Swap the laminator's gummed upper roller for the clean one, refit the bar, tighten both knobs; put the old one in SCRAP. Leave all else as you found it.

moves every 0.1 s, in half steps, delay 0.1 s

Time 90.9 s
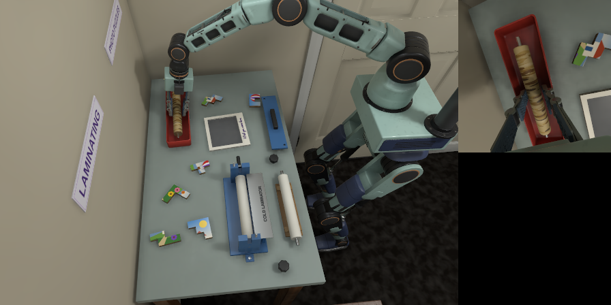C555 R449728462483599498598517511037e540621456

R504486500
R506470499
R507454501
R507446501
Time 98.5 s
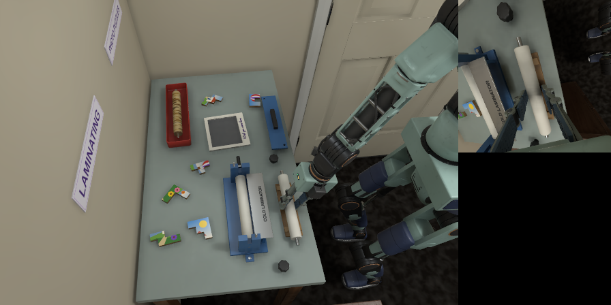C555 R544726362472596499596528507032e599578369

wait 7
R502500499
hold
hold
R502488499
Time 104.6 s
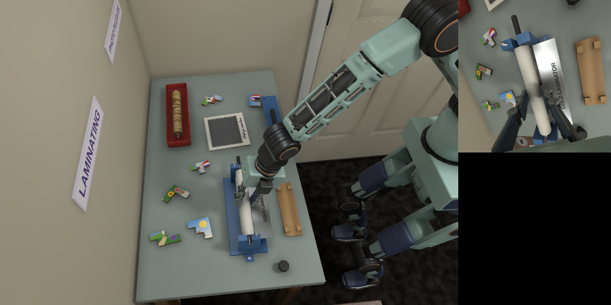C555 R509714360474597499596526507031e589585377

R500500500
hold
hold
hold
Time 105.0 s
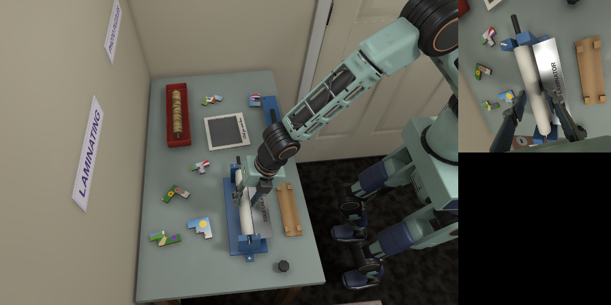C555 R509714360474597498596526507044e589585378

hold
hold
R500498500
R504486500
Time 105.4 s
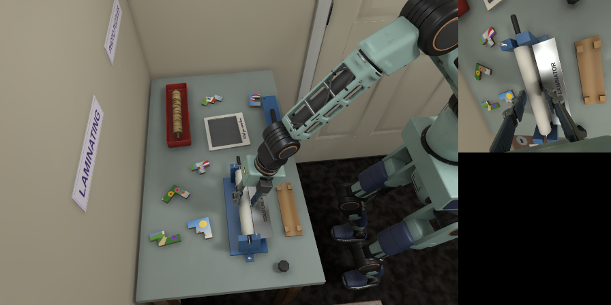C555 R509714360474597498596526507044e589585378

R509474501
R512464503500502500500
R515460509500504500500
R522466532498510501500
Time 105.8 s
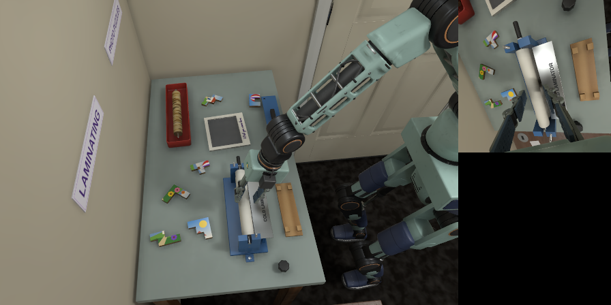C555 R510708360474597498596526506044e592582379

R531474557497518503500
R536484580496528506500
R538492590494538507500
R539498597492544508500
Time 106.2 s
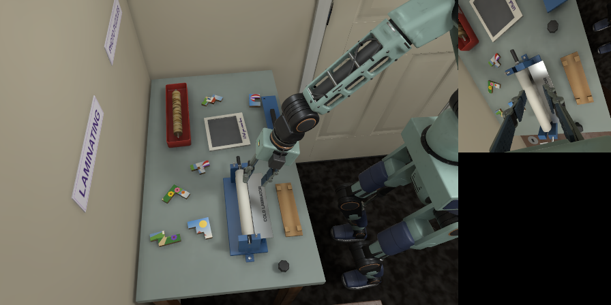C555 R518703374470595500595530489044e601575383

R540500598491546508540
R537504597489548509540
R538506599489548509540
R536508600486546508540
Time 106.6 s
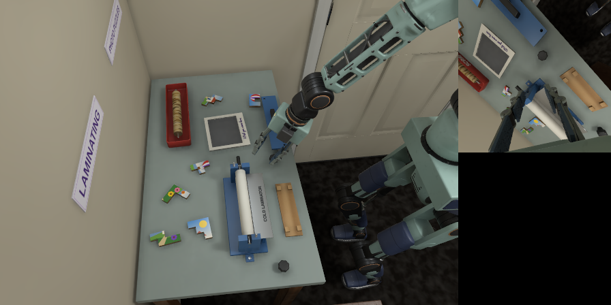C555 R526703395464593504582534454055e608570388

R536510600484546509540
R536514600482546508530
R535514598478544505500
R535516598477542503500
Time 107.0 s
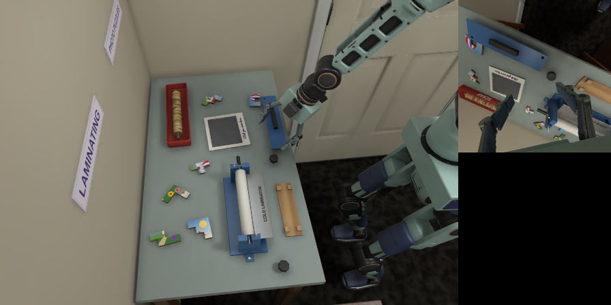C555 R534705417460592505558530424105e613569400

R533520599477542501500
R531524598475544502500
R528526590475544502500
R521528576477538501500
